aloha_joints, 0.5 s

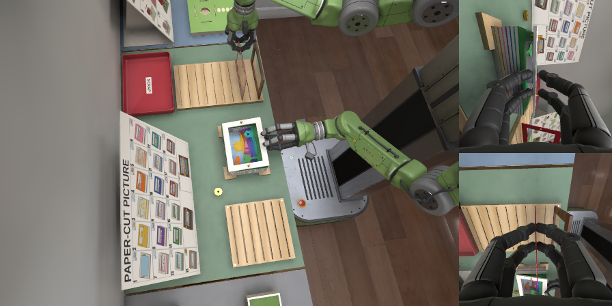R joints 18 -21 73 53 131 133 -67, 461 -320 153, 0 0 -100, -100 -1 0, 0, tips 19 -5 145, 18 6 146, -18 6 146, -18 -5 146. L joints -66 -20 6 85 72 75 85, 414 1 75, 98 0 -20, 20 0 98, 8, tips 18 12 146, 18 -12 147, -18 -12 146, -18 13 146. Torso joints 803. Base. Camera 621 342 941, -9 -34 -94, -99 13 5
[-1.154, -0.348, 0.105, 1.477, 1.261, 1.314, 1.485, 0.06, 0.018, 0.012, 0.146, 0.018, -0.012, 0.147, -0.018, -0.012, 0.146, -0.018, 0.013, 0.146, 0.310, -0.369, 1.279, 0.933, 2.283, 2.324, -1.174, 0.00, 0.019, -0.005, 0.145, 0.018, 0.006, 0.146, -0.018, 0.006, 0.146, -0.018, -0.005, 0.146, 0.803, 0.000, 0.000, 0.000]

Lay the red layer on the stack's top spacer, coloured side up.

[-1.228, -0.378, 0.112, 1.505, 1.256, 1.401, 1.452, 0.35, 0.018, 0.032, 0.147, 0.018, -0.032, 0.147, -0.018, -0.032, 0.146, -0.018, 0.032, 0.146, 0.110, -0.467, 1.461, 0.954, 2.131, 2.540, -1.131, 0.00, 0.019, 0.023, 0.125, 0.018, -0.036, 0.113, -0.018, -0.035, 0.112, -0.018, 0.038, 0.112, 0.803, 0.000, 0.000, 0.000]
